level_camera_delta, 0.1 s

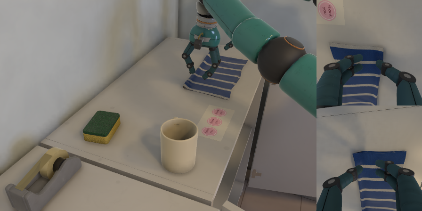R 229 425 1066, -7 100 4, 90 8 -43, 27, tips 0 -23 145, 12 21 147, -12 21 147. L 122 425 844, -7 100 4, -90 -8 43, 28, tips 0 23 145, 12 -22 147, -12 -22 147. Camera 1307, -1 55 84, 100 1 0

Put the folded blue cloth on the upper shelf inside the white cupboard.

R493515504500500500505t500498500i500503500m500502500 L495516501499500498503t500502500i500498500m500498500
